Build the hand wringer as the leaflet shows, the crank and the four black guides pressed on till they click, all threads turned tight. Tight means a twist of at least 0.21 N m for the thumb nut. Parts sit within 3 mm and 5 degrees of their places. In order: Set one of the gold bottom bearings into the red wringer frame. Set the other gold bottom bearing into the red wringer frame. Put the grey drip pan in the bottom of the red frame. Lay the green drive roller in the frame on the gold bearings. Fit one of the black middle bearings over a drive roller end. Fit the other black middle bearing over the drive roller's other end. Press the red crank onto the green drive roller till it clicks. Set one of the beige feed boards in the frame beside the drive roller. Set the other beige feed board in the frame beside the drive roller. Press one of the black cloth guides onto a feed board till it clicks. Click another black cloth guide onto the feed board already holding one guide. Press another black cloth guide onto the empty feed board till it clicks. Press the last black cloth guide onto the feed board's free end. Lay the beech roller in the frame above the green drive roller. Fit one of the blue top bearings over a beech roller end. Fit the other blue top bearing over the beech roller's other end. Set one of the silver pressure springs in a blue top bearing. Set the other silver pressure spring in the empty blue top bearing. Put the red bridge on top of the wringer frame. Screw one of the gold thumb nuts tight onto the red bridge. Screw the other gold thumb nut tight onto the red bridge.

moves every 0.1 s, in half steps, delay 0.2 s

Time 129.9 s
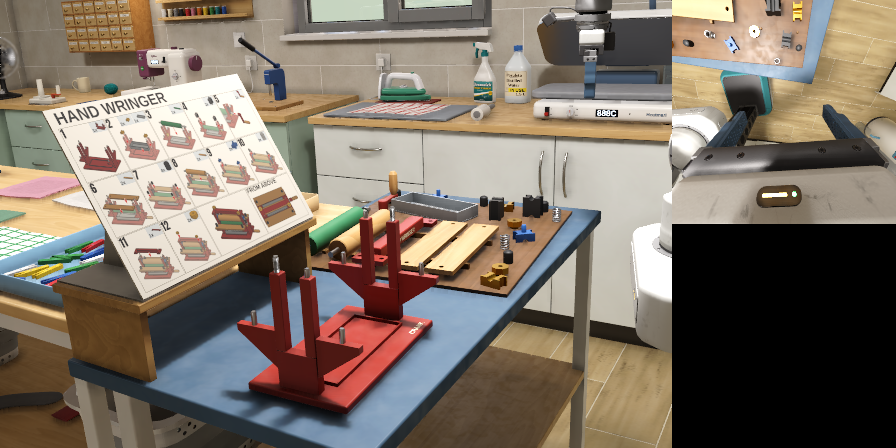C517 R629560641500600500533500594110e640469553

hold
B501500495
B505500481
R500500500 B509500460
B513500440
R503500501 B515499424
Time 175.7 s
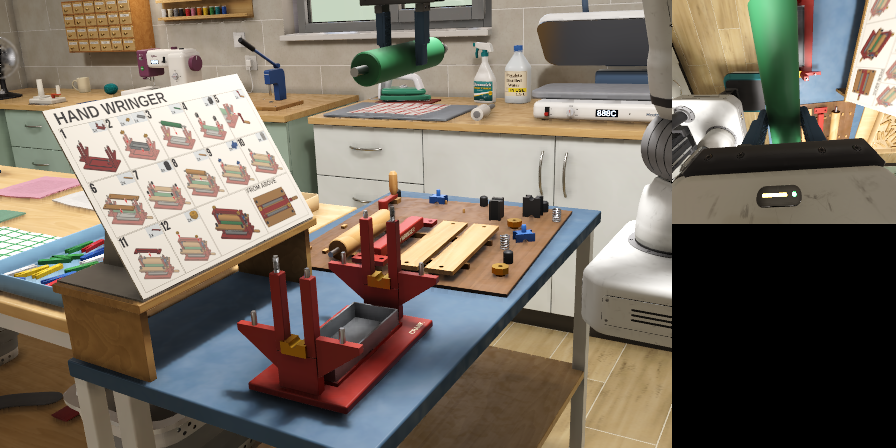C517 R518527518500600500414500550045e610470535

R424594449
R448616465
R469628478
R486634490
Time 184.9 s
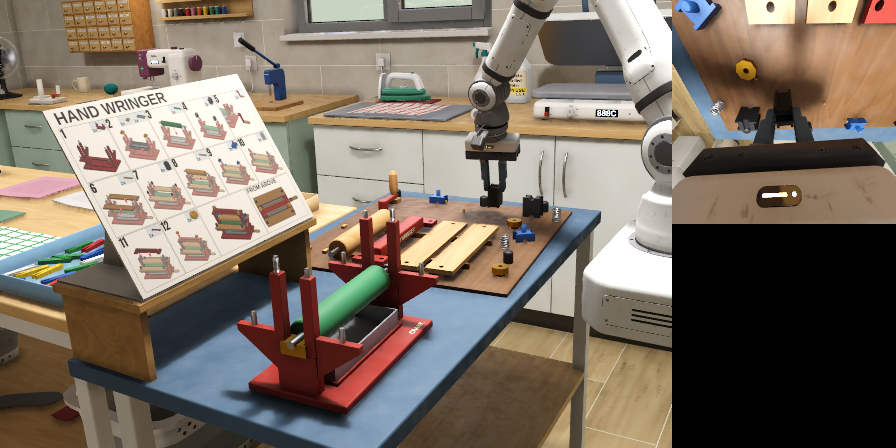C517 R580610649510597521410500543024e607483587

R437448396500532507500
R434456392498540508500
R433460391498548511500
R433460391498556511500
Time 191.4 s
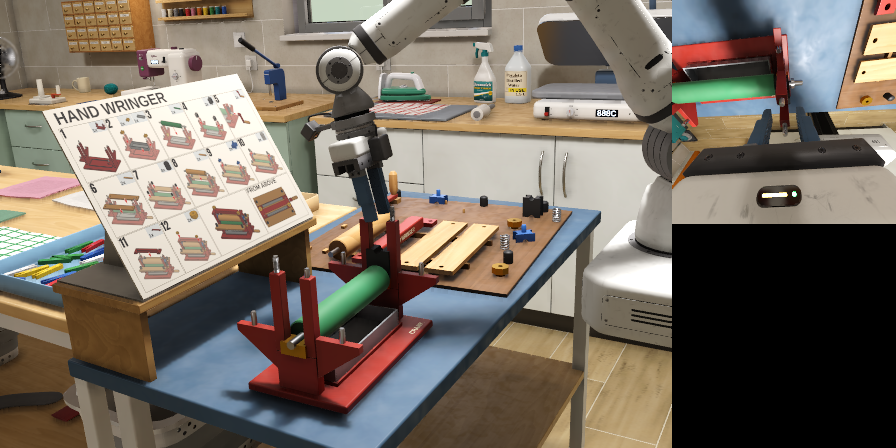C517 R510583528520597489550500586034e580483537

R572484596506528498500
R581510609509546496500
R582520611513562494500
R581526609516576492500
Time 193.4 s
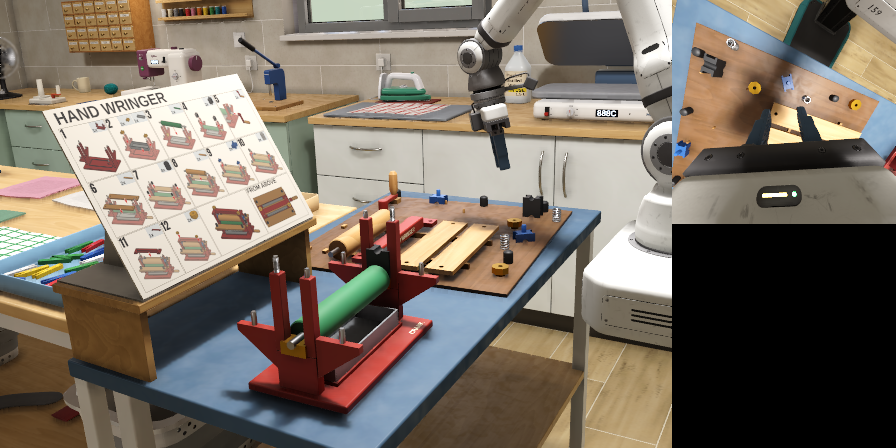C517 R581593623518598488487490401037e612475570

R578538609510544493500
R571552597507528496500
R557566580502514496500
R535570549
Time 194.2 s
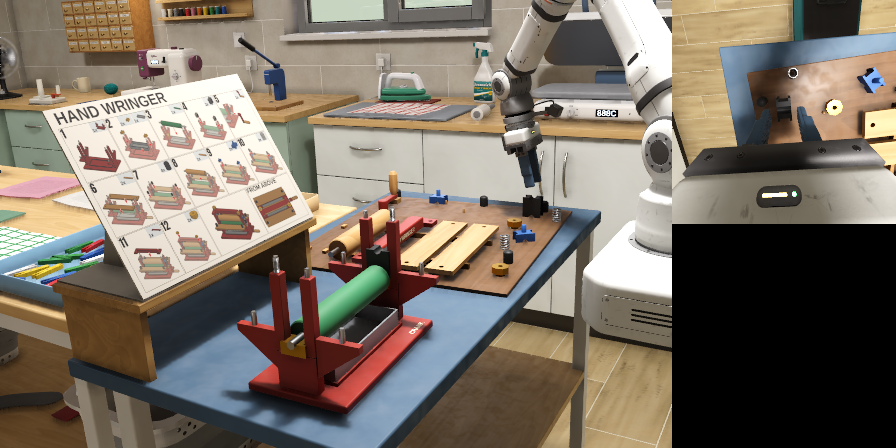C517 R604612653519597487447499415037e615488598

hold
R500516500501500502500
R502532499
R502538499
R500532500
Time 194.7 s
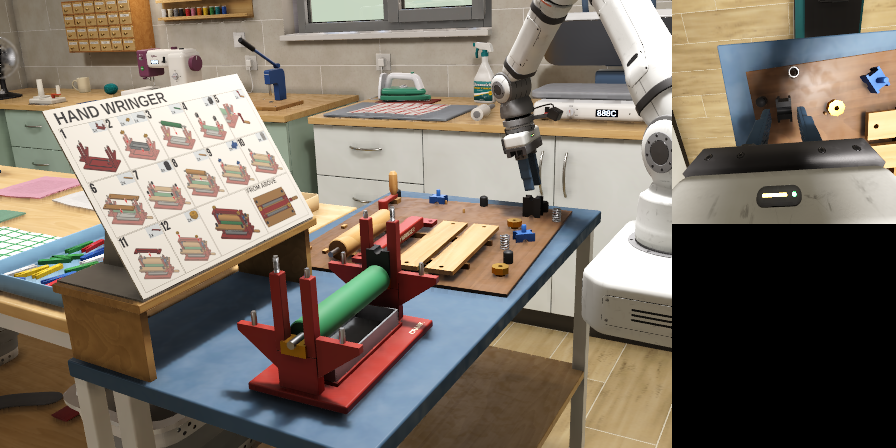C517 R603614653519597488447500415037e614489599

R500520500
hold
hold
R500498500502500499463
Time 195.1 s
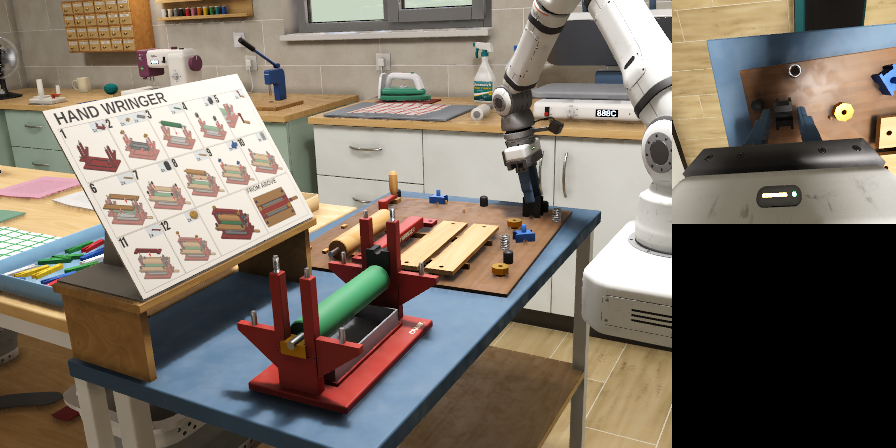C517 R604621653519597488447499415037e613492602

hold
R500500500500500500500
hold
R500500500
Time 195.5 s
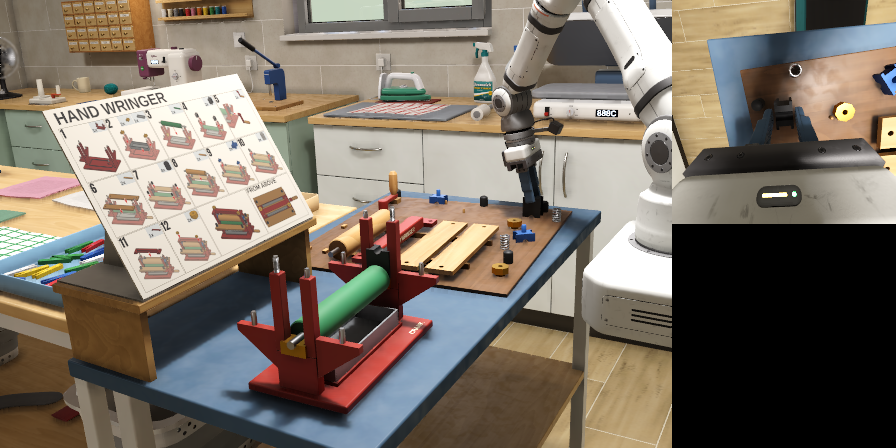C517 R604621653519597488447500415027e613492602

hold
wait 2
R499474498
R495448492
R482426473501498502500
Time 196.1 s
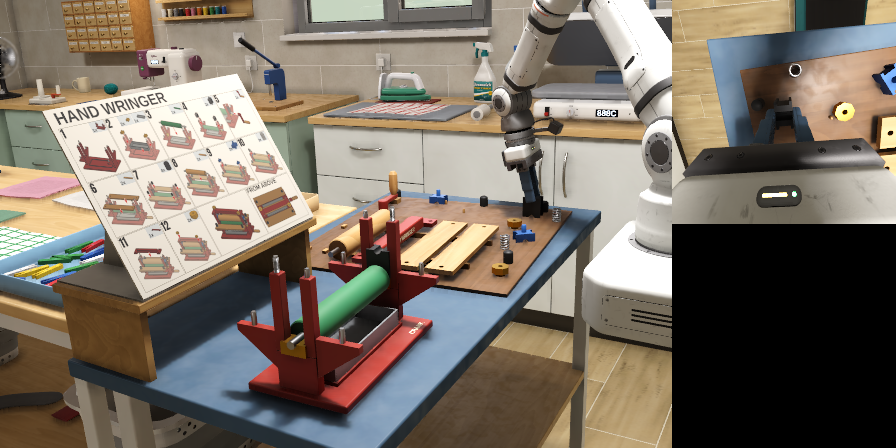C517 R604621653519597488447500415024e613492602

R467420450500496500500
R449426426500490500500
R437436407500482500500
R430448397499474503500
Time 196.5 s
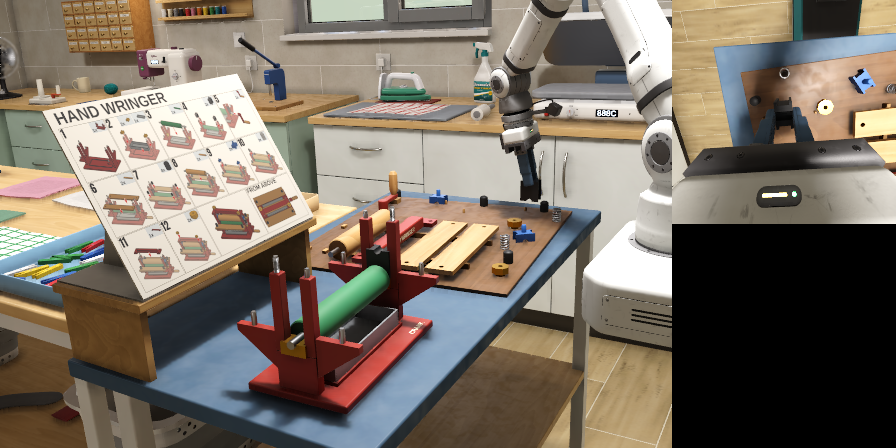C517 R600608648519598489448500415024e614485592

R428454394499466503500
R427458395498456504500
R427458395498448504500
R427458395498442504500
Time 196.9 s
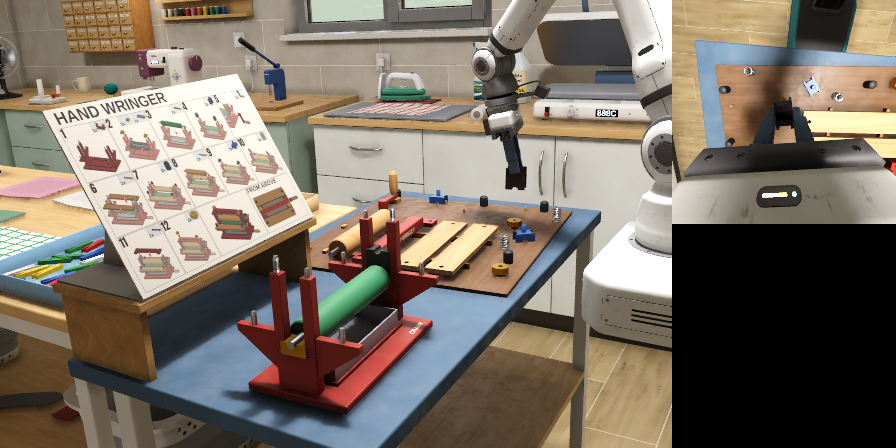C517 R587596628520598493464501407024e613476574

R427458395498436504500
R425458396498430504500
R423458397498426504500
R423458397499422503500
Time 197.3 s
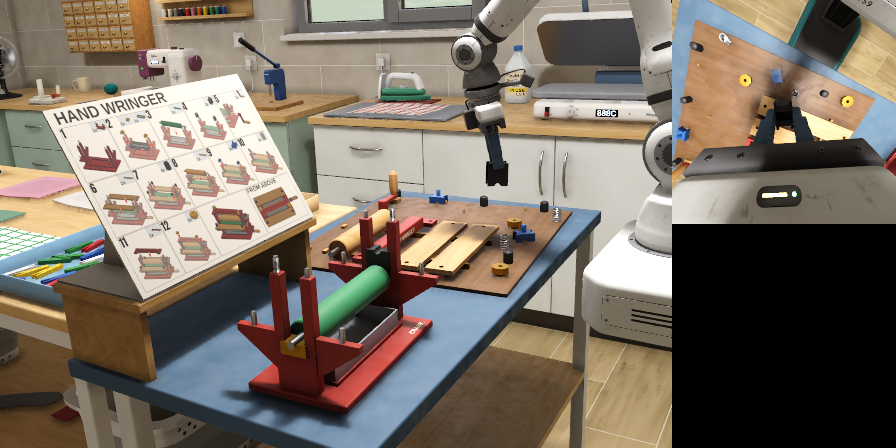C517 R572587607519598500503500400024e615471558

R424460395499418503500
R422462396498416501500
R421464394498416501500
R418466393498414501500
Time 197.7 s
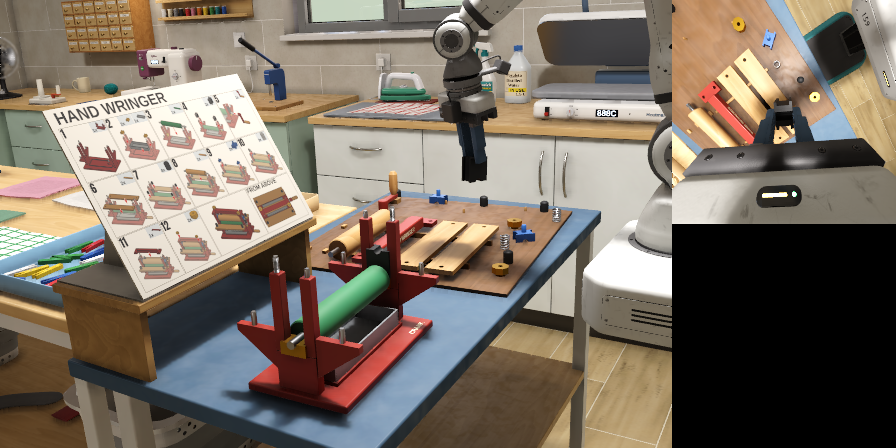C517 R557579586515598510554500416024e619468547

R419468391498412501500
R417472392498414501500
R416476390499414503500
R415480388501416502500
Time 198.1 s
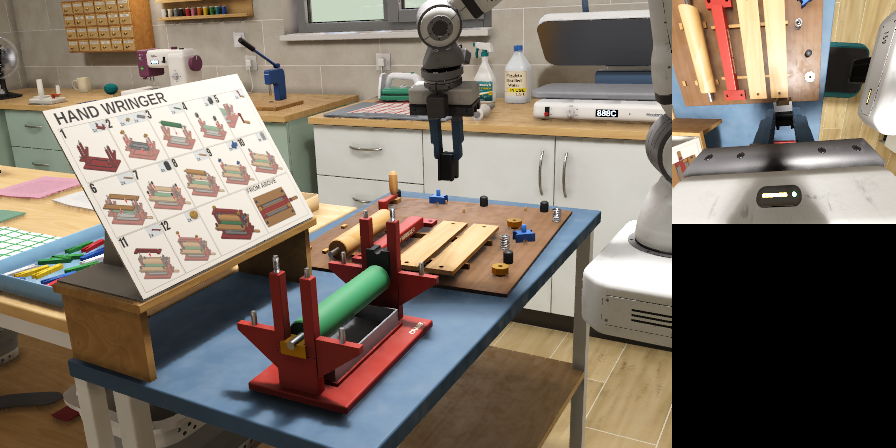C517 R541572564506598516592500462024e618468542

R417482387501418502500
R416486386501424502500
R416486386501428502500
R417486384503432501500
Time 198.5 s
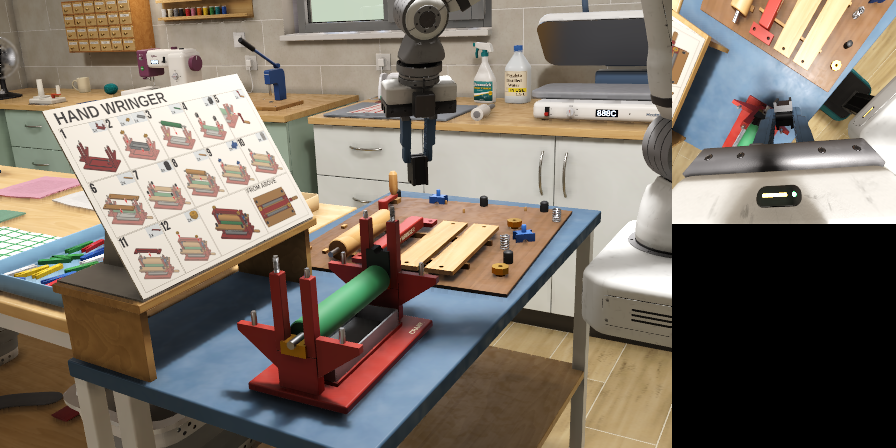C517 R525567541496598518598501519024e612470537

R417486384503436501500
R417486384502442503500
R417486384502450503500
R418486386501460502500
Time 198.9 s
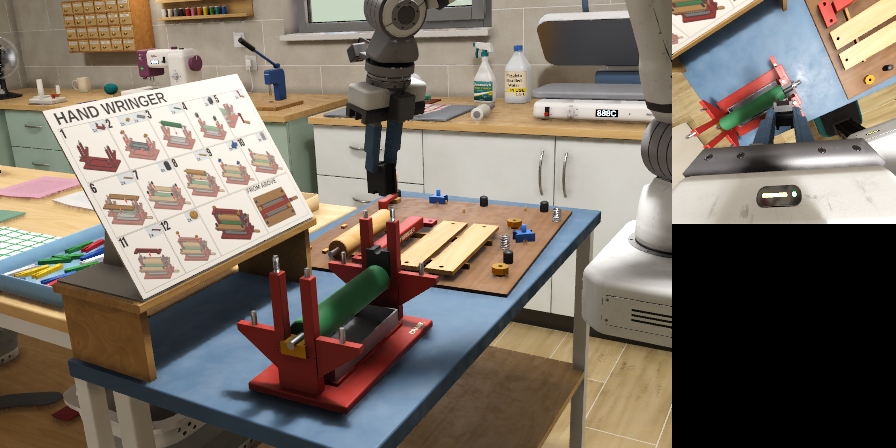C517 R509564518488598516578500562024e601473530

R418488386501466502500
R418494386499476503500
R423506390499484503500
R435534404
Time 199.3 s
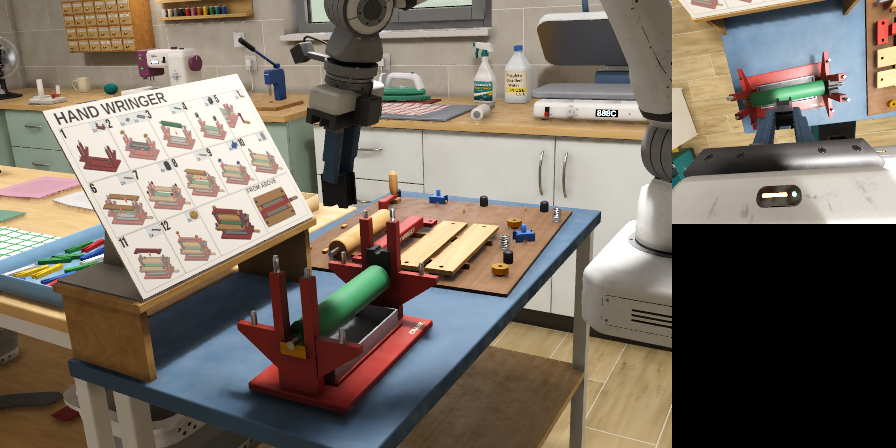C517 R492562494482598512556500583024e587481520

R447558427
R471566459
R488556486
R501532502
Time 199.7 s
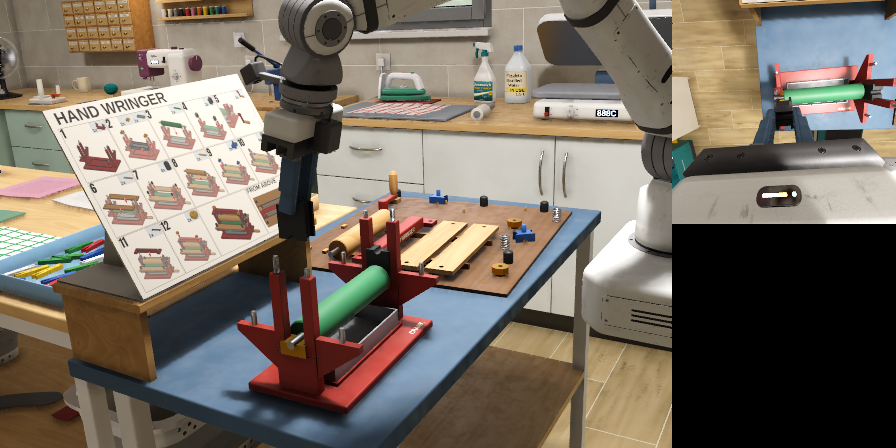C517 R479567474481598511550500587024e573494509

R502512503
hold
hold
hold
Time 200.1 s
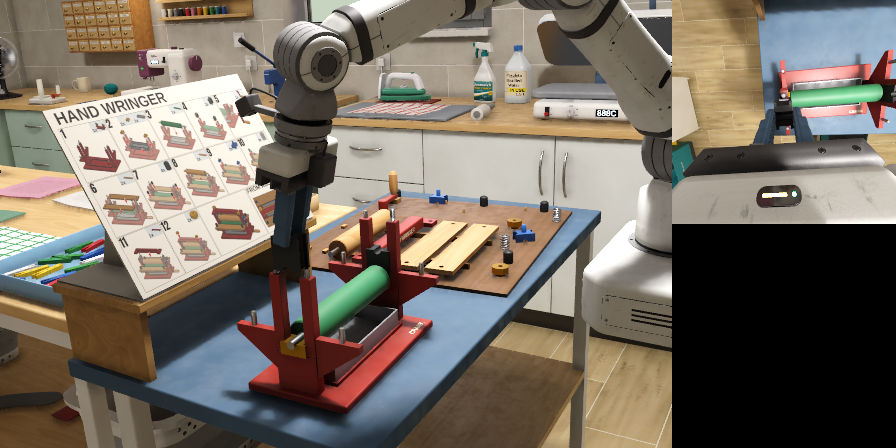C517 R478575473480597511550501587024e571497507

R498504501
R498508501
R501510502502500499500
R503510501
R502510499
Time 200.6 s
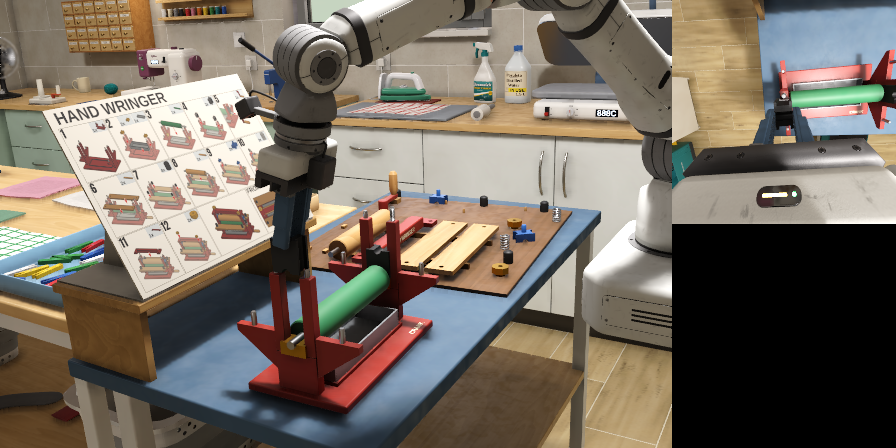C517 R478576473480597511550500587024e571497507

R500510500
hold
R500502500
R500500500
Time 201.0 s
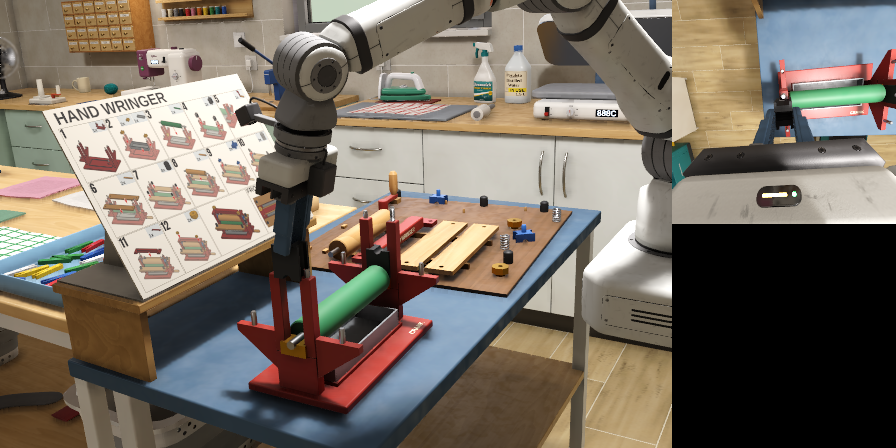C517 R478578473481597512550500587024e570498507

hold
R500502500
R501510502
R503524501
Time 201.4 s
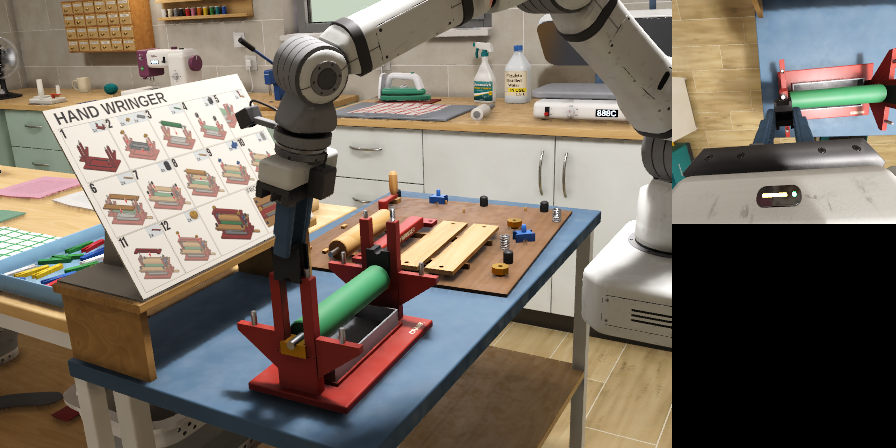C517 R478579473481598511550500587024e570498507

R500538500
R500548500
R500554500
R500556500
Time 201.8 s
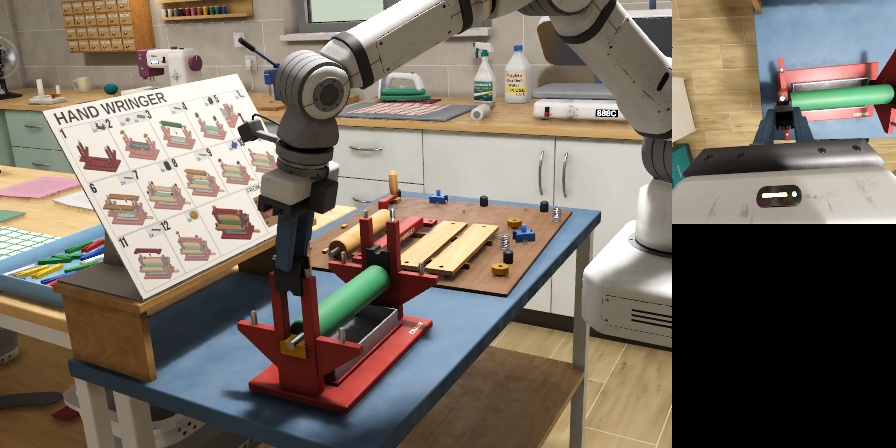C517 R478585473481597511550500587024e570499506

R500554500
R500550500
R500540500
R502530499
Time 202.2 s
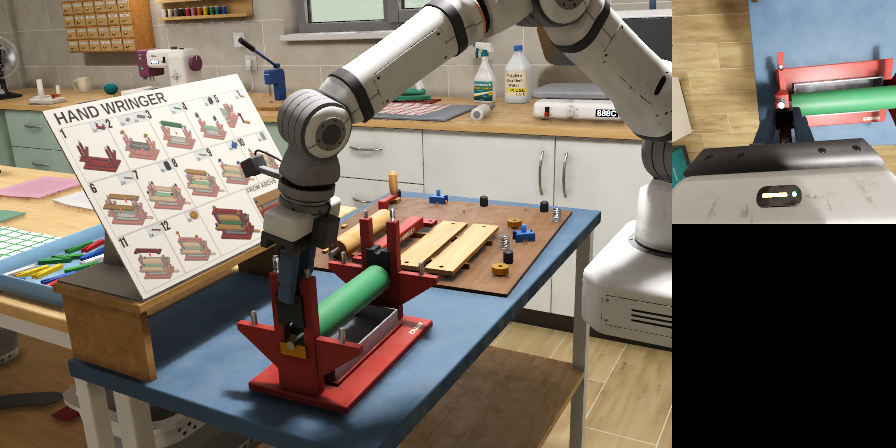C517 R478596473481598511550500587024e567502505

hold
R500504500
hold
hold
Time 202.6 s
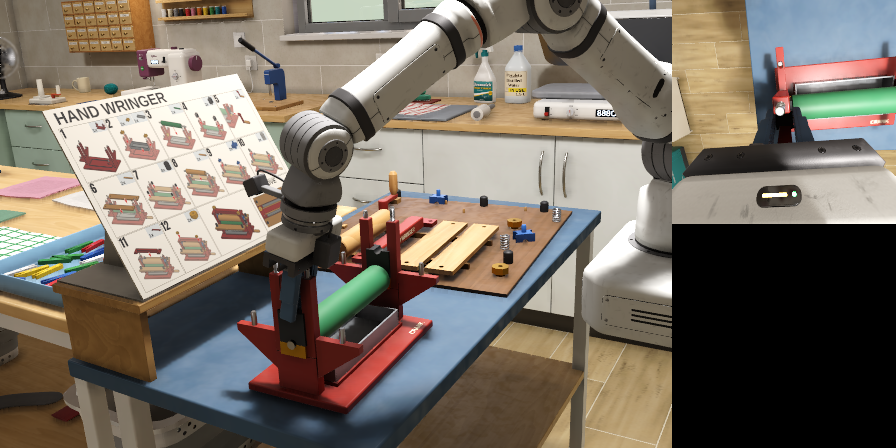C517 R478601473481597511550500587024e565504504

R500502500500500500510
hold
hold
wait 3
R500500500
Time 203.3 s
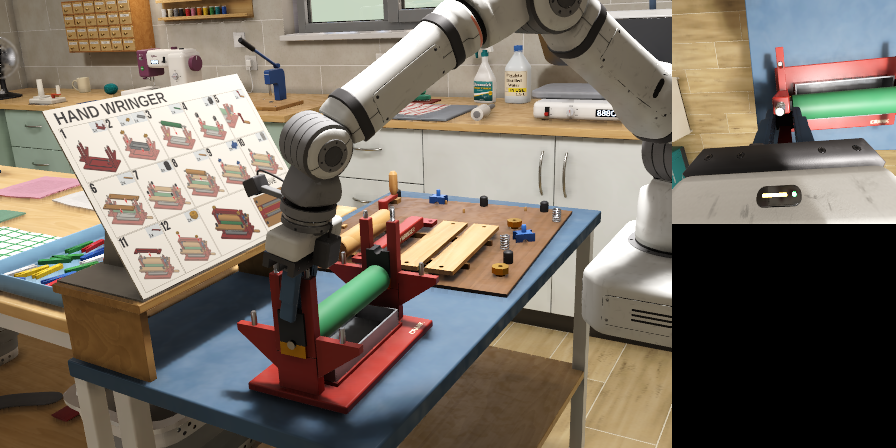C517 R478601473481598511550500587024e565504504

hold
hold
hold
R500472500
R500442500
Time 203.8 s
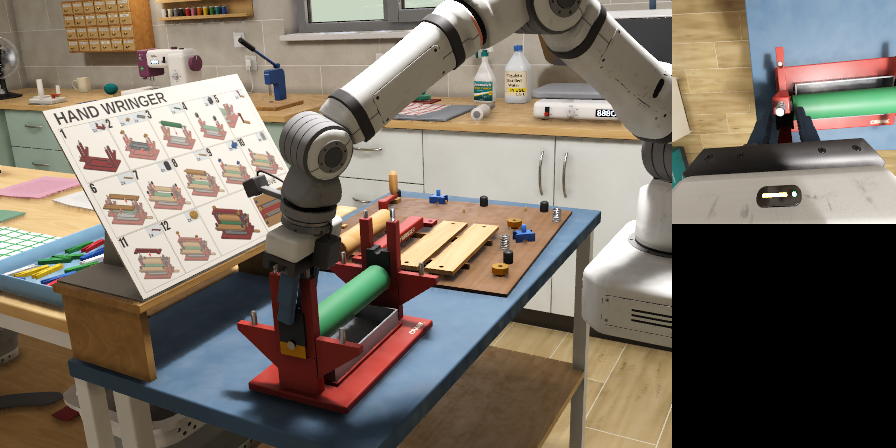C517 R478601473481598511550500587034e565504504

R500414500
R501402504
R505402526
R512412554500502500497
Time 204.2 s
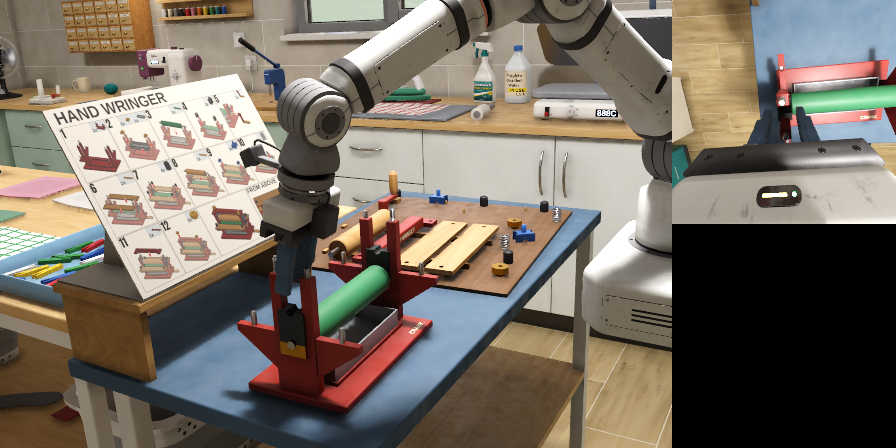C517 R478589473481597511550500587034e568501505

R520446592500504500500
R524482621502508499500
R527510636503512501500
R525518637503516501500
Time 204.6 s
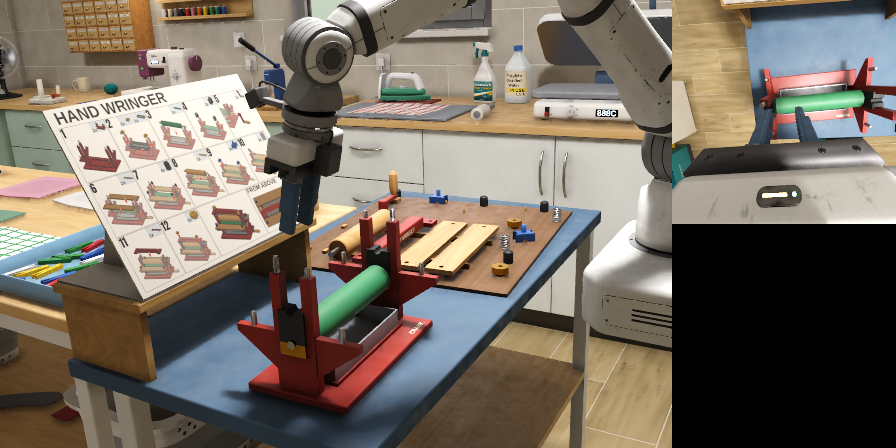C517 R481574486481597511552500586031e574492513

R527520636504522502500
R527522636506526501500
R528524637506530501500
R526522638507534503500
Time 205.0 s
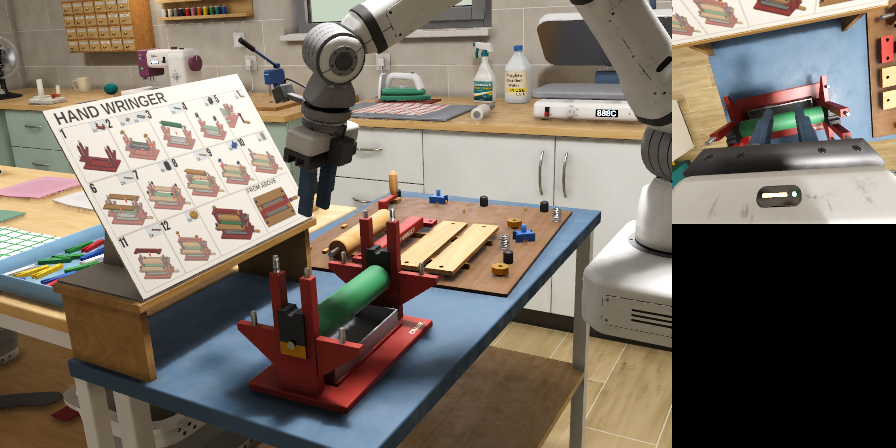C517 R486578514482597516562499578031e580485525

R526522638507538503500
R528522637507540503500
R528522637508540502500
R528520637508542502500
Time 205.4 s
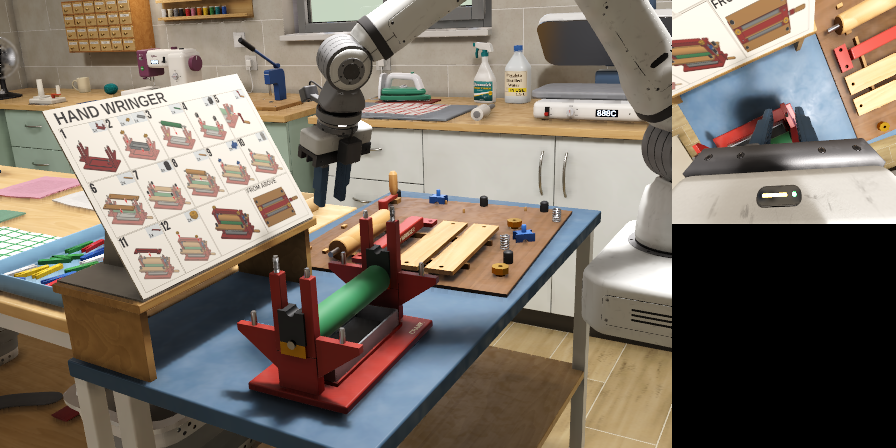C517 R491582543485596523579498561031e582482534

R529522636509544503500
R529522636509544503500
R529522636510544501500
R528520637510544501500
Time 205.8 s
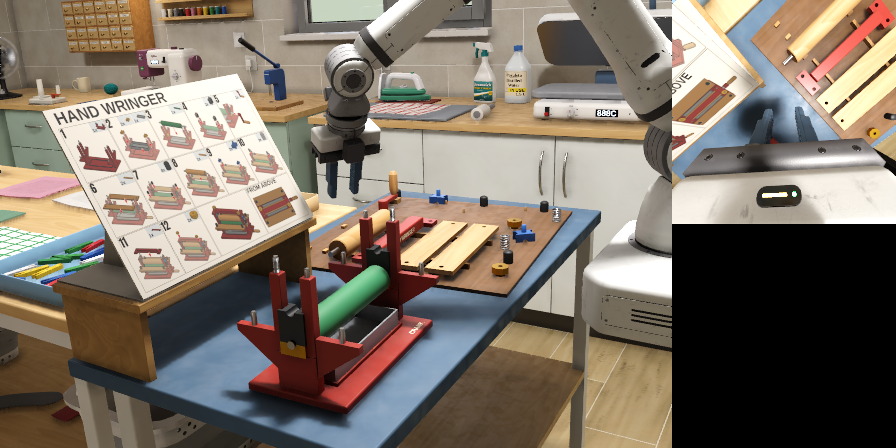C517 R497587571492594532594497534031e582482543

R528522637511544502500
R529520636511544502500
R531520635510542501500
R529520636510540501500
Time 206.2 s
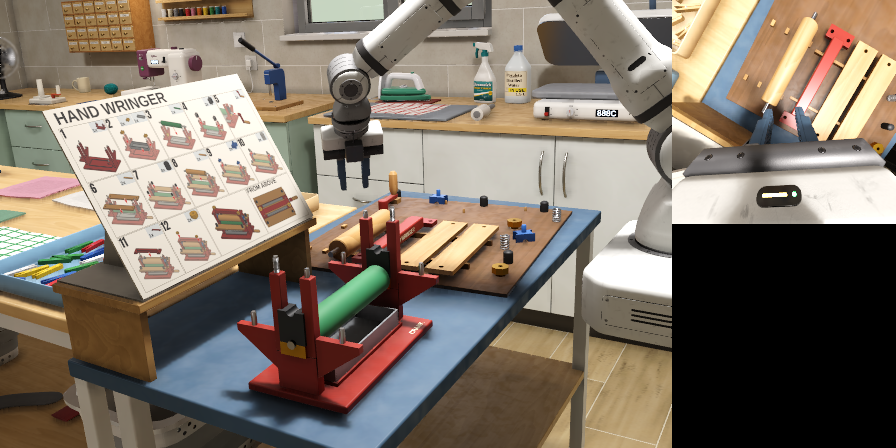C517 R502592599502592539600497503031e578486554

R529522636507536500500
R528522634507534500500
R528520634507532500500
R528520634509528499500
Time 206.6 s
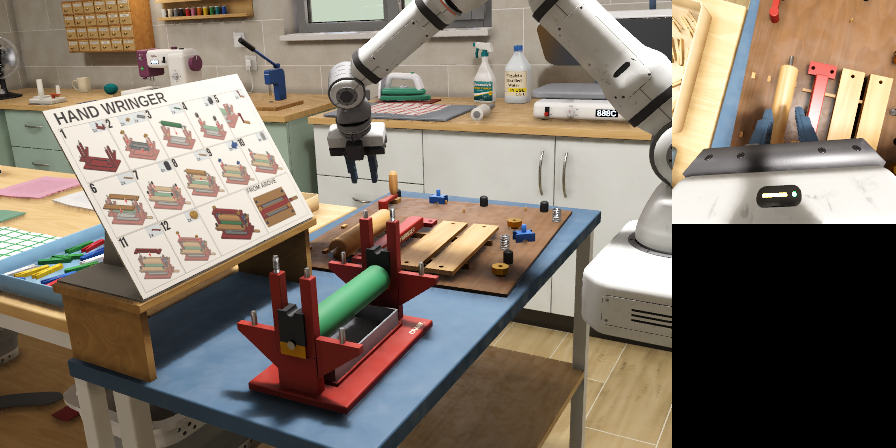C517 R508596627513590542597497476031e574493567

R528520634507524500500
R527522633507520500500
R527526633504514499500
R525534629504510499500
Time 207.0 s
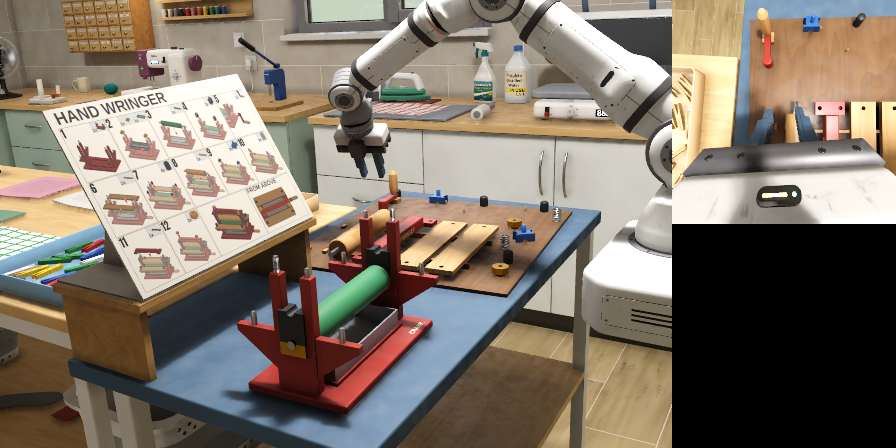C517 R514600655522588542590499457031e570504582

R522550614
R516562594
R508564557
R503558527
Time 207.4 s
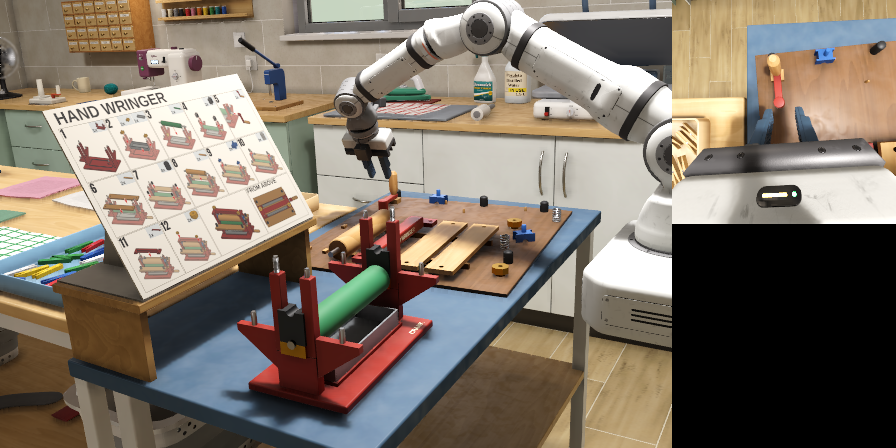C517 R519609680525587543587499451031e569518597

R499534506
R500512500500500500500
hold
hold
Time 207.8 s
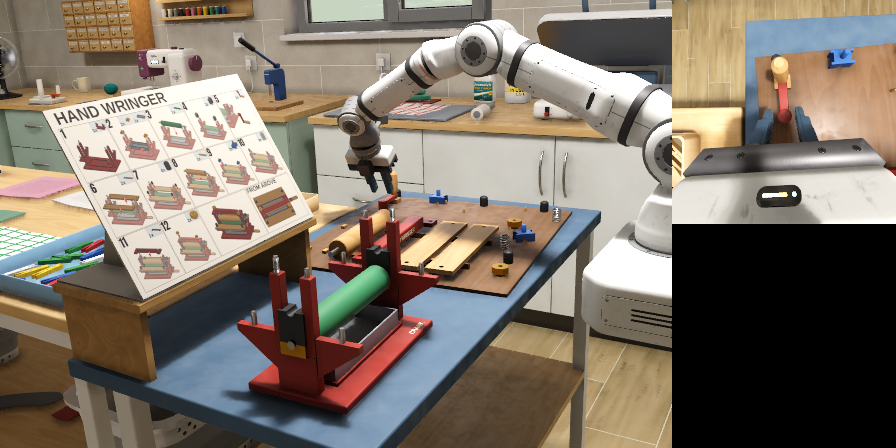C517 R520619686525587543587499451031e568528602

R499512498
R499524498
R499536498
R499538498
R499532498
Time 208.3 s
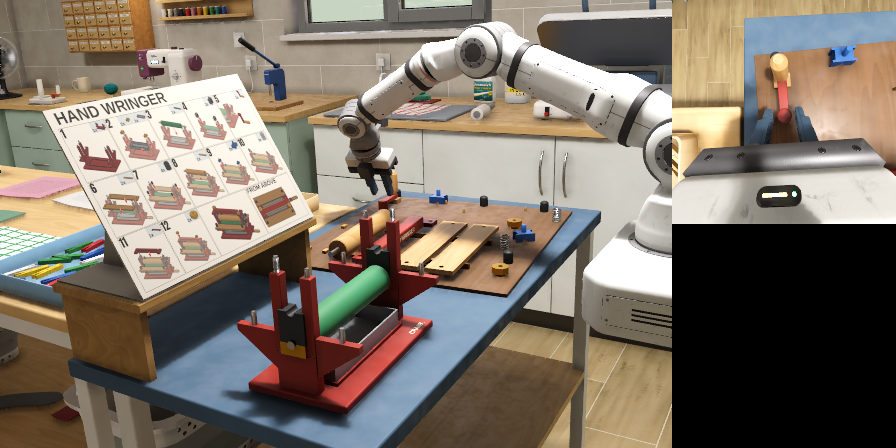C517 R520621685525587543587499451031e567530603

R500524500
R500512500503500501500
hold
hold
